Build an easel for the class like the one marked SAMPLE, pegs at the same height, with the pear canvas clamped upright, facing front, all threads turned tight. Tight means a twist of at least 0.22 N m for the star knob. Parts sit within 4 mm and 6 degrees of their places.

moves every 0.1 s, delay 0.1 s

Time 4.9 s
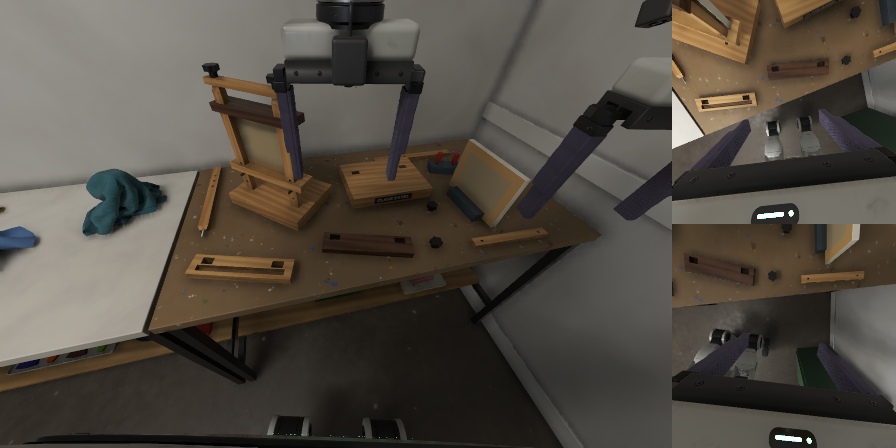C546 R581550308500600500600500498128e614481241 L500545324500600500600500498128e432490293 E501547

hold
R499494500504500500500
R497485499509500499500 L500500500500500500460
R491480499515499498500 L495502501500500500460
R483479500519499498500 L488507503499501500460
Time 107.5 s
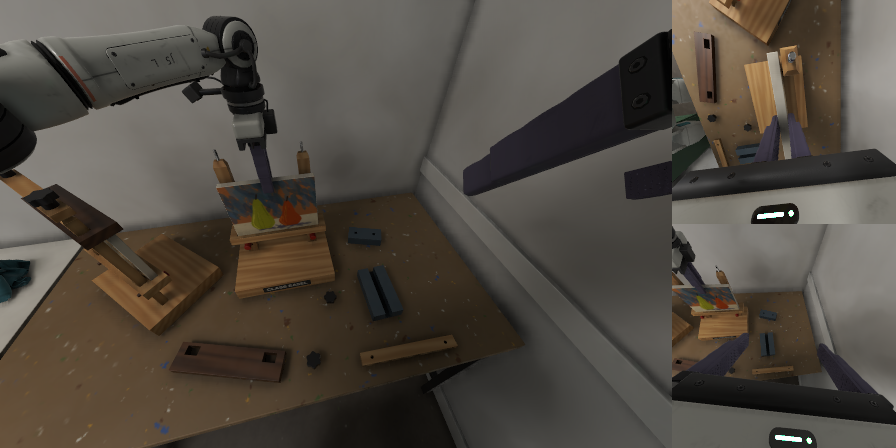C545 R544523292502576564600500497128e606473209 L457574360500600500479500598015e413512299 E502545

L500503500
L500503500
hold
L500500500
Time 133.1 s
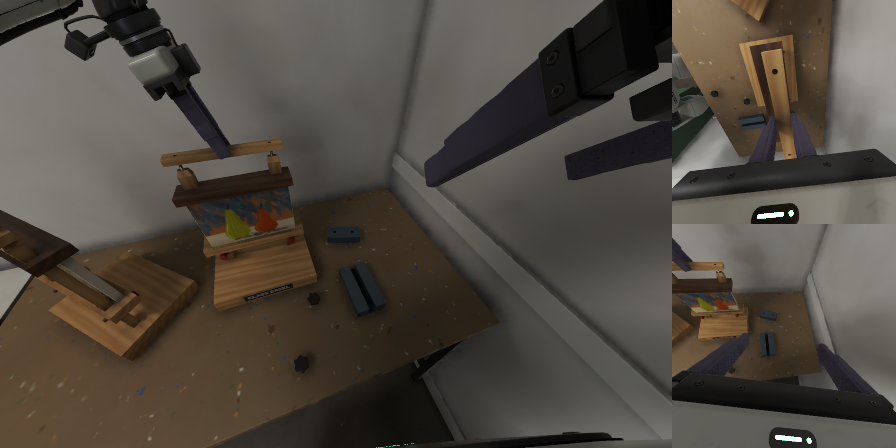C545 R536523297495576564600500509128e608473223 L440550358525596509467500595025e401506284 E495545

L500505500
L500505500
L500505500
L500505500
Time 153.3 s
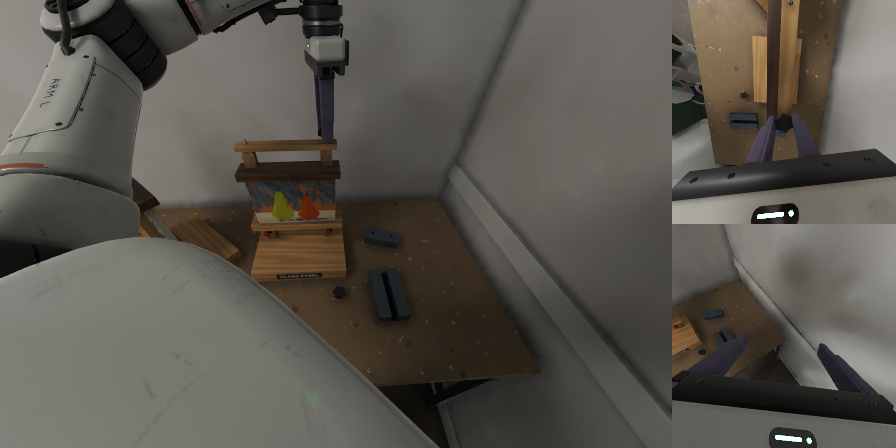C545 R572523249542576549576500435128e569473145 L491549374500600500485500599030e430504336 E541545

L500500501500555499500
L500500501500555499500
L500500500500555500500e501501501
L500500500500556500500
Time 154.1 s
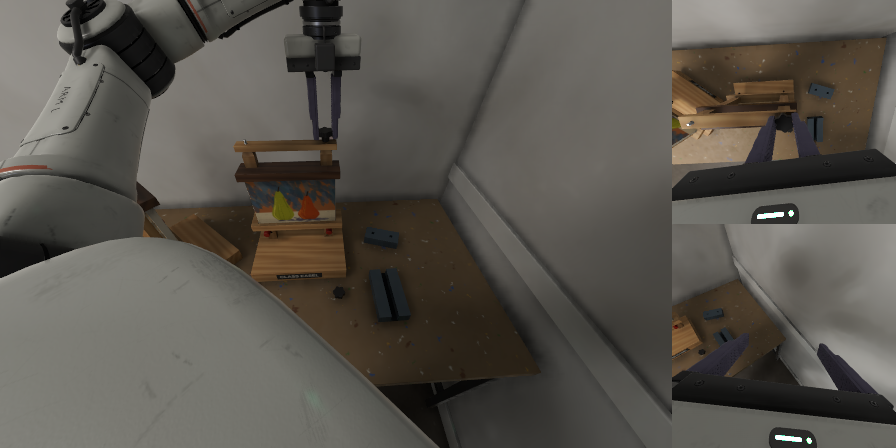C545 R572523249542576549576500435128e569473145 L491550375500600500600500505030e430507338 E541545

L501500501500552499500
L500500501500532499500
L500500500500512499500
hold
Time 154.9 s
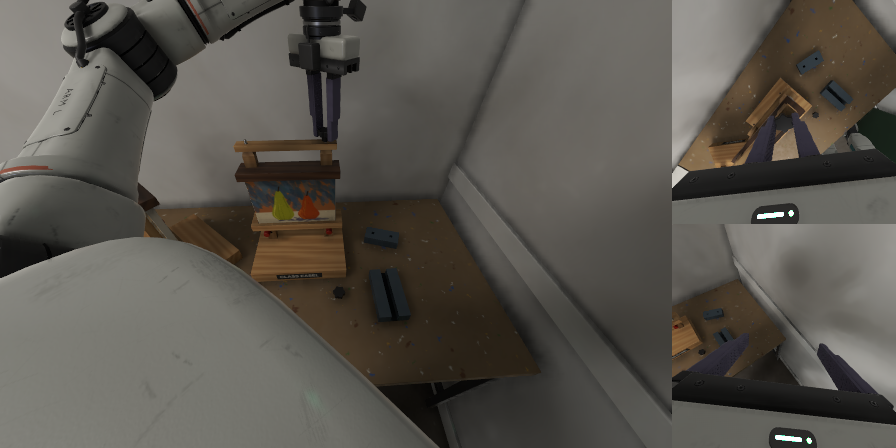C545 R572523249542576549576500435128e569473145 L491550375500600500579500438030e431507338 E541545

hold
hold
hold
L500500500500496500500
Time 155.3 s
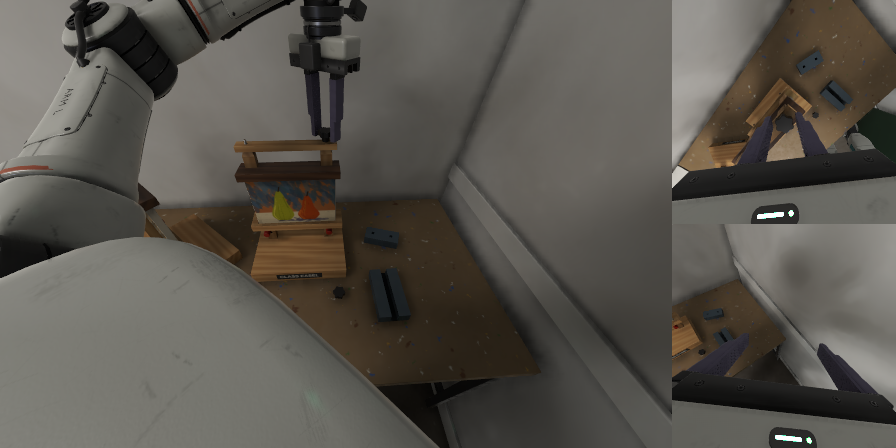C545 R572523249542576549576500435128e569473145 L491550375500600500579500439043e431507338 E541545

L500500500500476500500
L500500500500454500500
L500500500500444500500e499496498
L500500500500442500500
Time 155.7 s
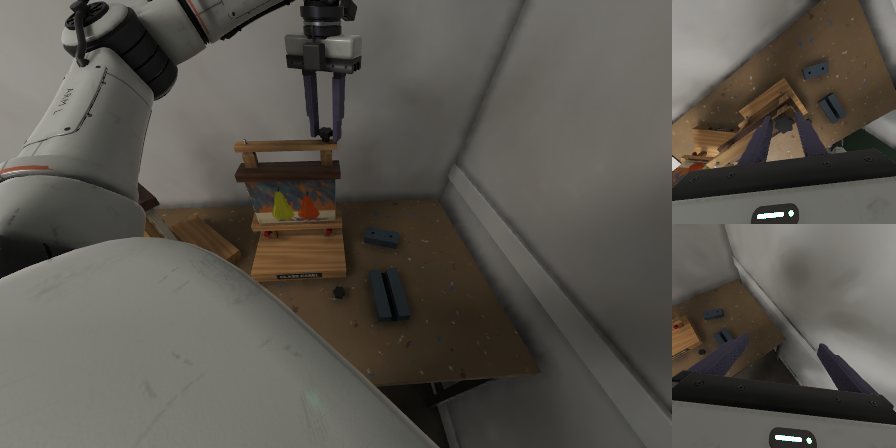C545 R572523249542576549576500435128e569473145 L491550375500600500595500470043e431507338 E541545

L500500500500442500500
L500500500500442500500
L499500500500442500500e499495498
L500500500500442500500
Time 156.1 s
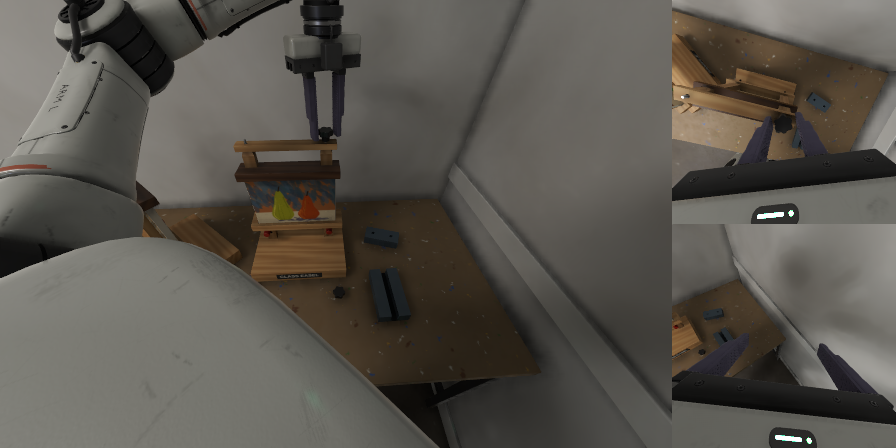C545 R572523249542576549576500435128e569473145 L491549375500600500584500554043e430506337 E541545

L500500500500442500500
L500500500500442499500
L500500500500442499500e497496498
L500500500500443500500
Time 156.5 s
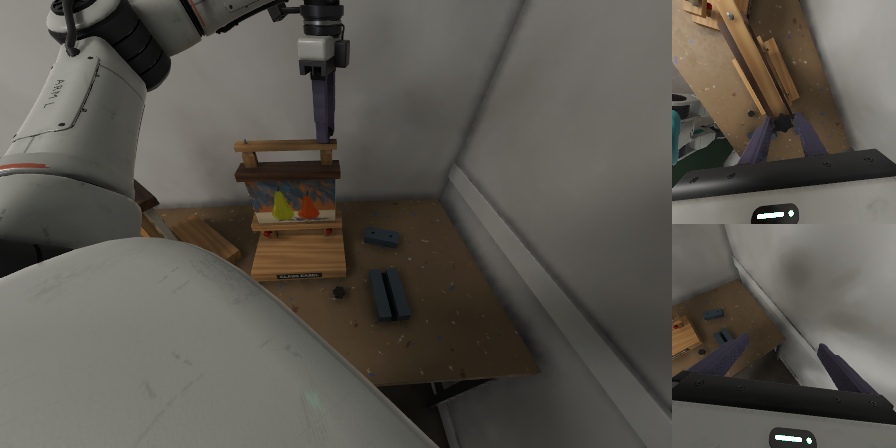C545 R572523249542576549576500435128e569473145 L491549375500600500513500599043e430504337 E541545

L500500500500443500500
L500500500500442500500
L500500500500442500500e500495498
L500500500500442500500
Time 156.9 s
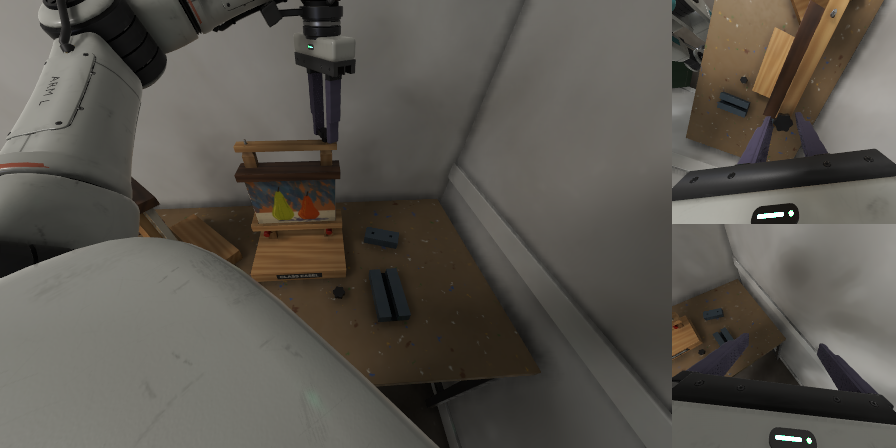C545 R572523249542576549576500435128e569473145 L491550375500600500433500574043e430503336 E541545

L500500500500442500500
L500500500500442500500
L500500500500442500500e500494497
L500500500500442500500
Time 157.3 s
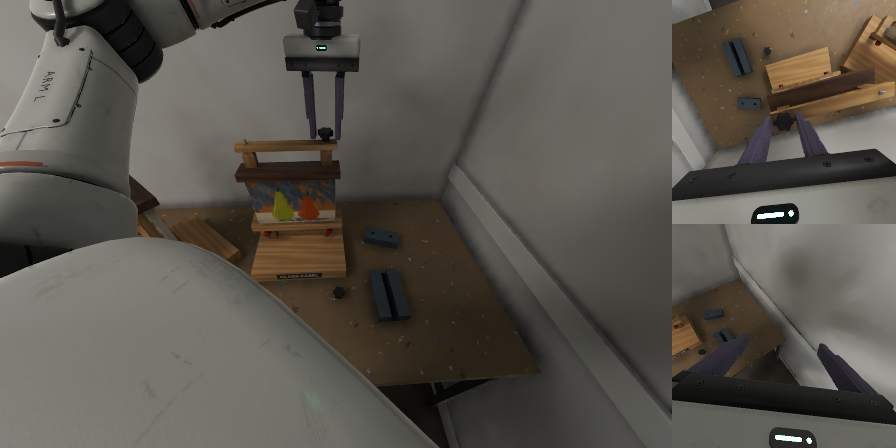C545 R572523249542576549576500435128e569473145 L491550375500600500400500496043e430502335 E541545

L500499500500442500500
L500500500500443500500
L500500500500443500500e500493497
L500500500500446500483
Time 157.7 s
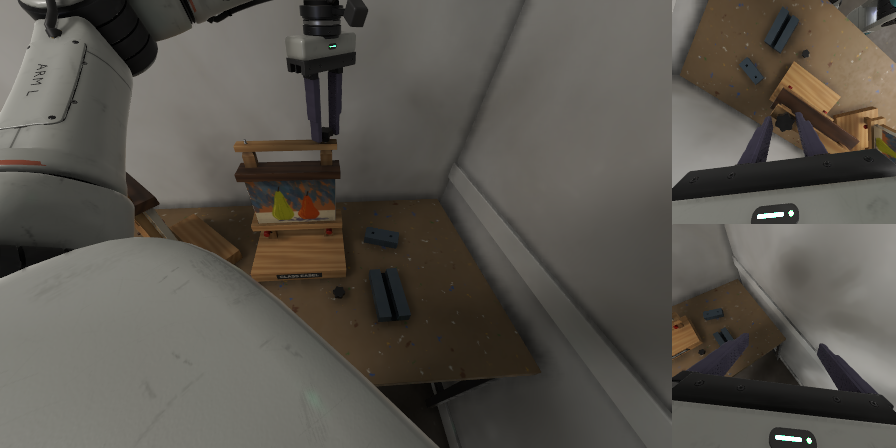C545 R572523249542576549576500435128e569473145 L491549375500600500439500421043e430499334 E541545

L500500500500466500500
L500500500500488500500
L500500500
hold
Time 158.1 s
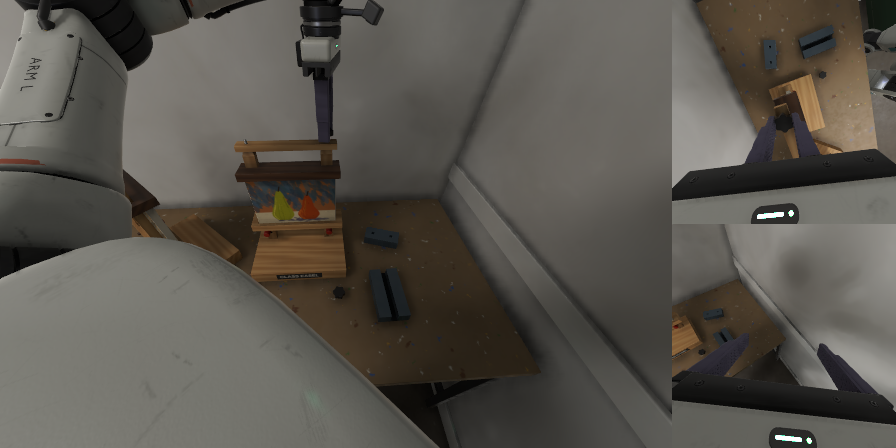C545 R572523249542576549576500435128e569473145 L491550375500600500487500401030e430498334 E541545

hold
L500500500500504500495
L500500500500524500500
L500500500500546500500
L500500500500557500500
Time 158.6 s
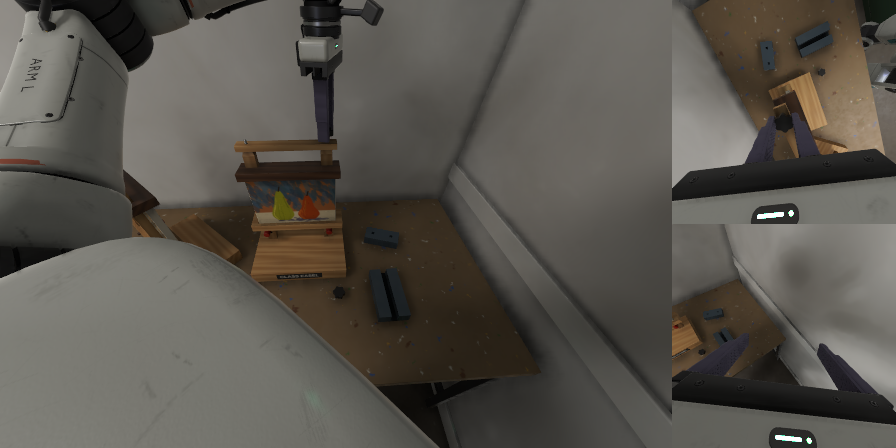C545 R572523249542576549576500435128e569473145 L491550375500600500472500404030e430498334 E541545

L500500500500559500500e500503501
L500500500500558500500
L500500500500558500500
L500500500500558500500
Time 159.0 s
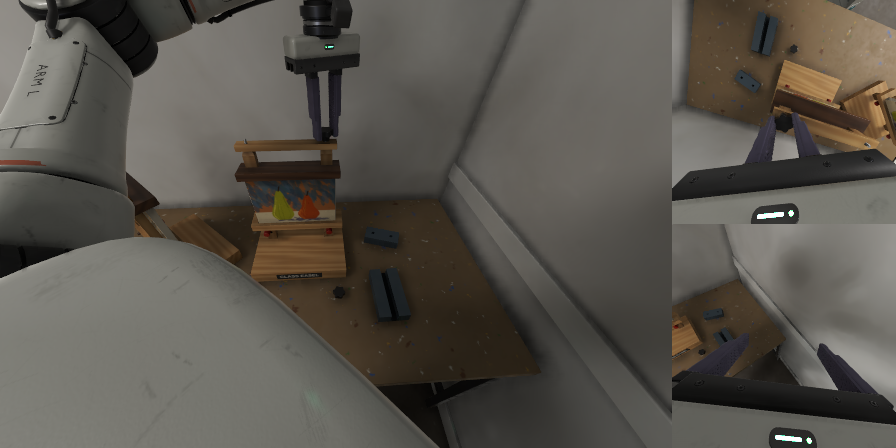C545 R572523249542576549576500435128e569473145 L491549375500600500409500459030e430500335 E541545

L500500500500558500500
L500500500500559500500e500502501
L500500500500559500500
L500500500500558500500
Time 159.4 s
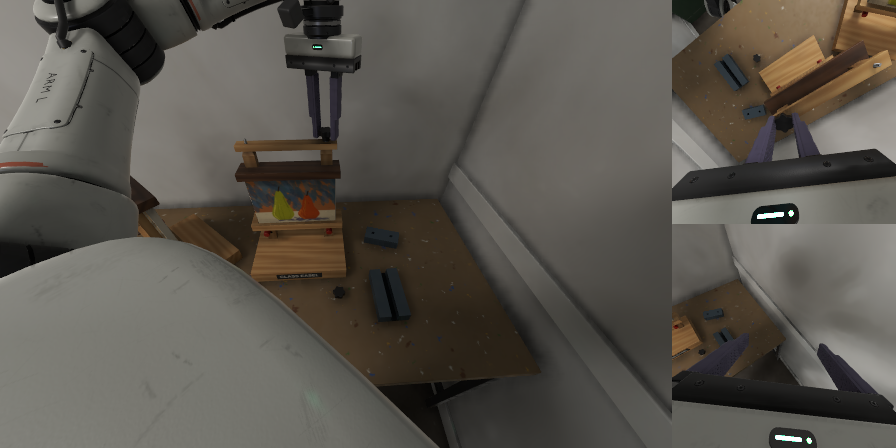C545 R572523249542576549576500435128e569473145 L491549375500600500410500544030e430502336 E541545

L500500500500558500500
L500500500500559500500e499502500
L500500500500559500500
L500500500500558500500
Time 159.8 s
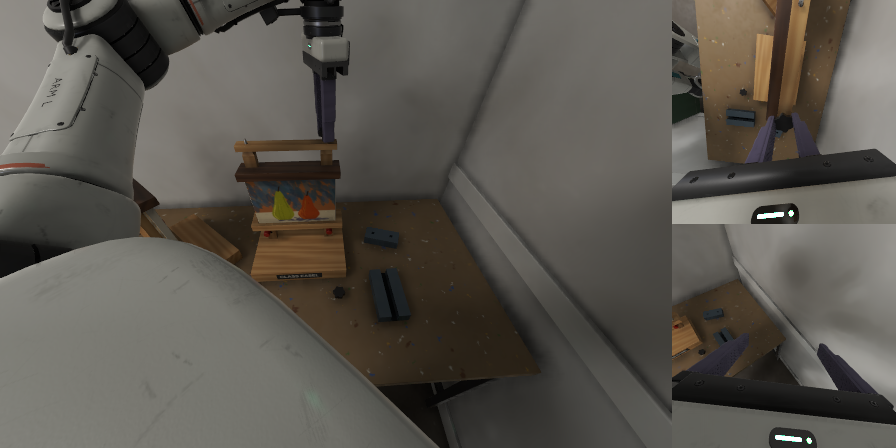C545 R572523249542576549576500435128e569473145 L491550375500600500477500597030e430504336 E541545

L500500500500558500500
L500500500500558500500e499501500
L500500500500559500500
L500500500500559500500
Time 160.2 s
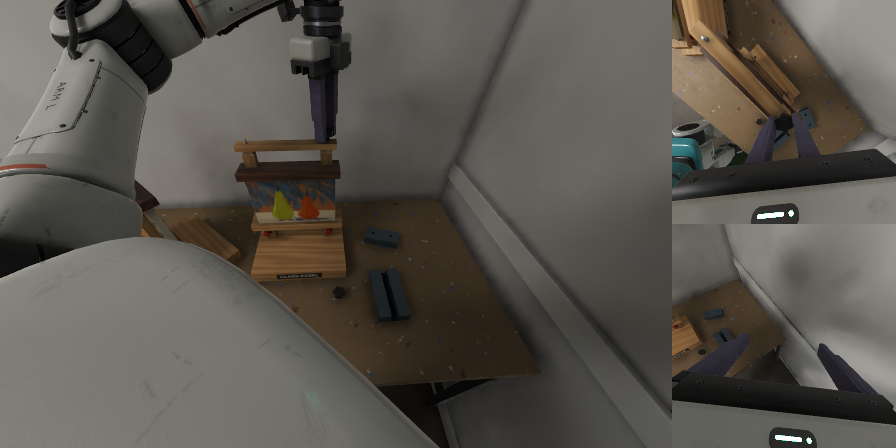C545 R572523249542576549576500435128e569473145 L491550375500600500560500580030e430505337 E541545

L500500500500558500500
L500500500500558500500
L500500500500559500500e500501500
L500500500500559500500
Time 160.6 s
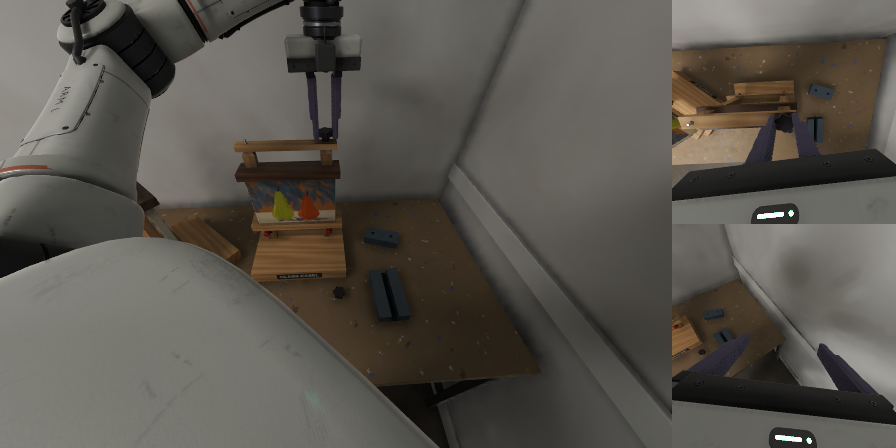C545 R572523249542576549576500435128e569473145 L491550375500600500600500504030e430507338 E541545

L501500500500554500500
L500500500500534500500
L500500500
hold
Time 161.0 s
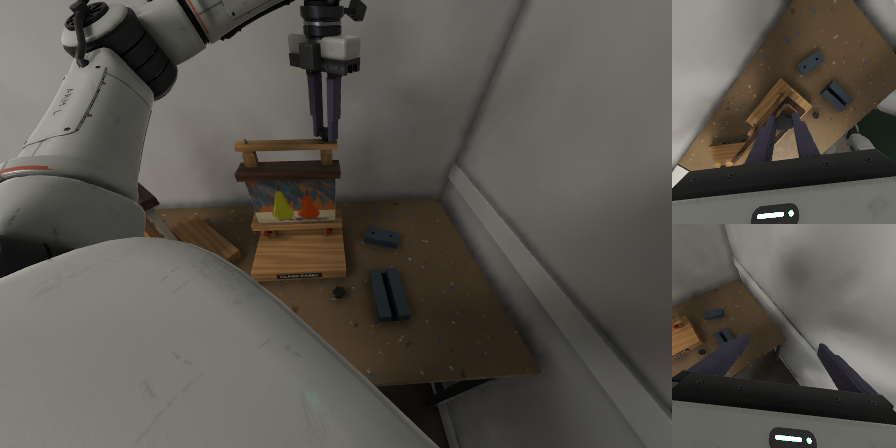C545 R572523249542576549576500435128e569473145 L491550375500600500577500437030e430508338 E541545

hold
L500500500500500500513
hold
hold
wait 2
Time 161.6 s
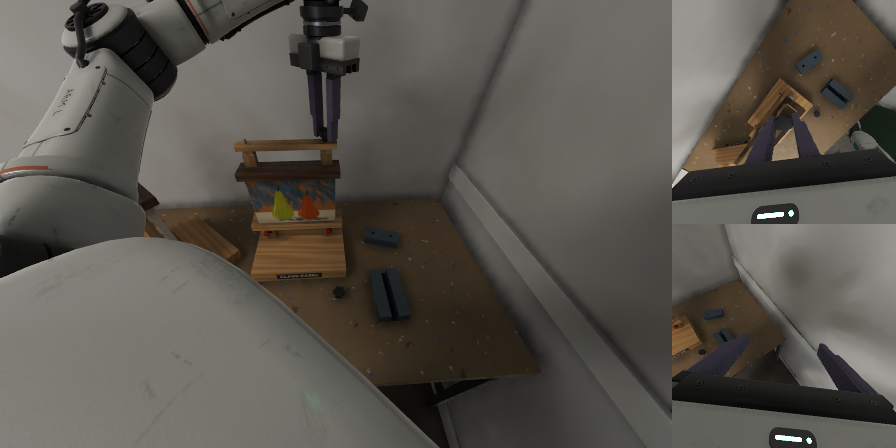C545 R572523249542576549576500435128e569473145 L491550375500600500577500436040e430508338 E541545

hold
L500500500500487500500
L500500500500464500500
L500500500500448500500e500496499
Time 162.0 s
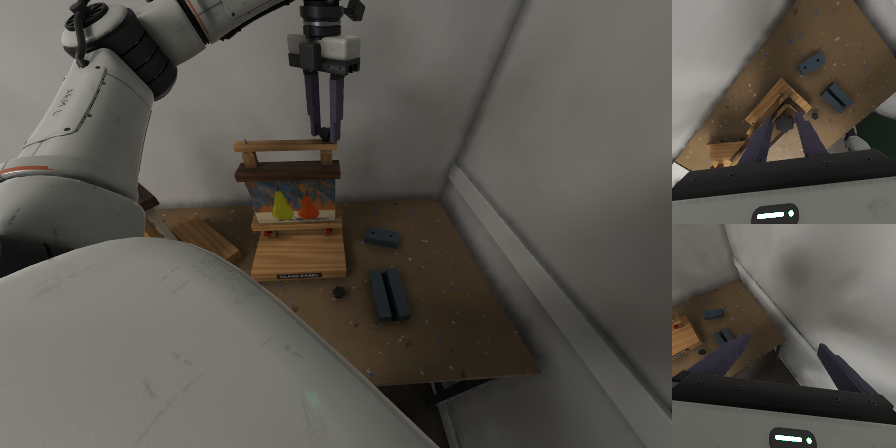C545 R572523249542576549576500435128e569473145 L491550375500600500585500448043e430508338 E541545

L500500500500443500500
L501500500500442499500
L500500500500442499500e499497499
L500500500500442500500
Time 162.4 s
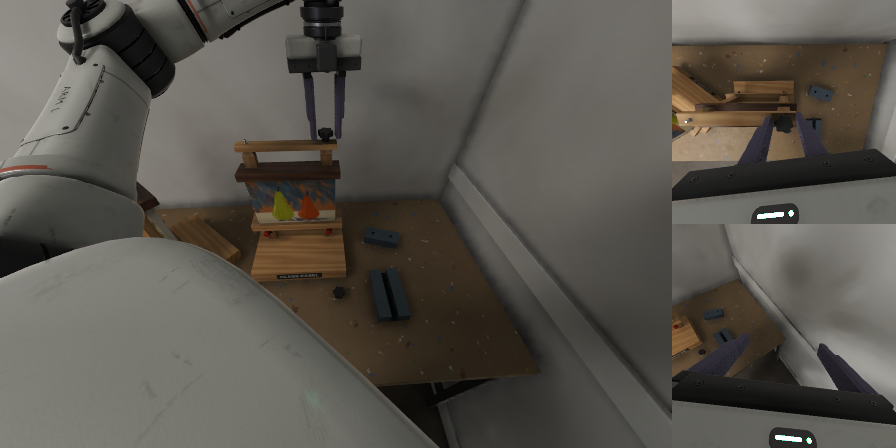C545 R572523249542576549576500435128e569473145 L491550375500600500595500530043e430507337 E541545

L500500500500442500500
L500500500500442500500e499495498
L500500500500442499500
L500500500500443499500
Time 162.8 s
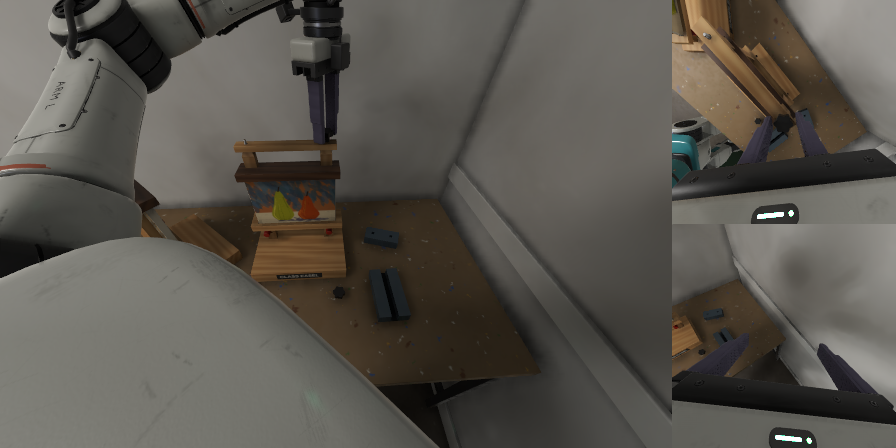C545 R572523249542576549576500435128e569473145 L491550375500600500538500593043e430505337 E541545

L500500500499443500500
L500500500500442500500e500495498
L500500500500442500500
L500500500500442500500
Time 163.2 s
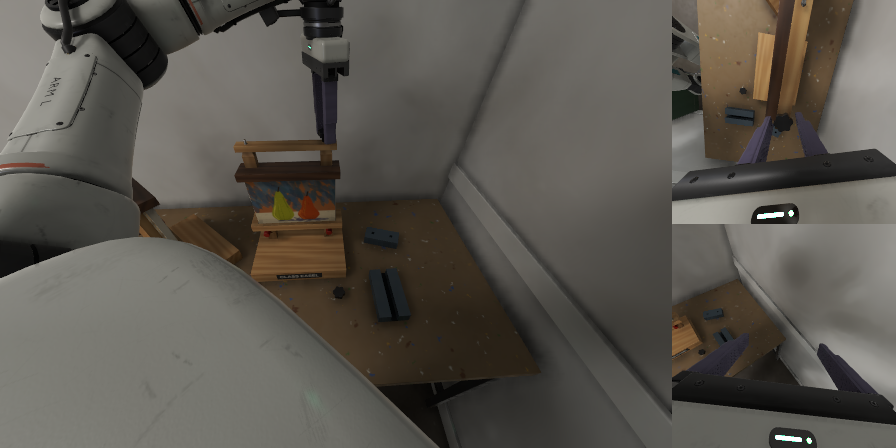C545 R572523249542577549576500435128e569473145 L491550375500600500454500589043e430504336 E541545

L500500500500442500500
L500500500500442500500e499494497
L500500500500442500500
L500499500500442500500
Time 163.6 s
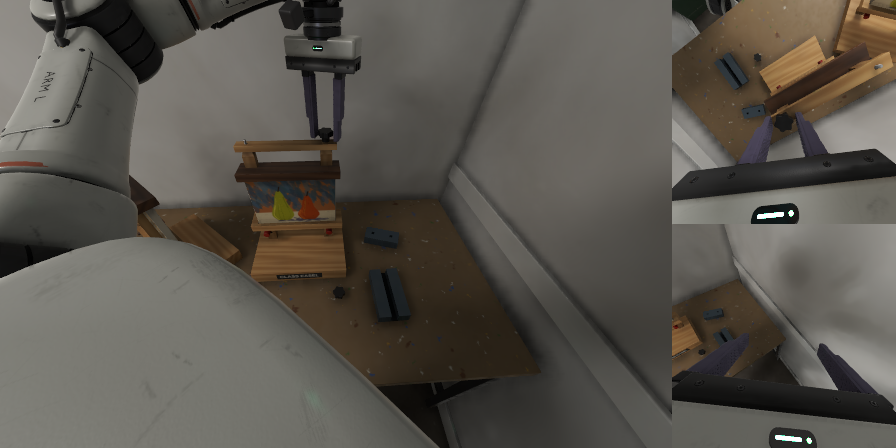C545 R572523249542576549576500435128e569473145 L491550375500600500402500521043e430502335 E541545

L500500500500442500500
L500500500500443500500
L500500500500443500500e500494497
L500500500500442500500
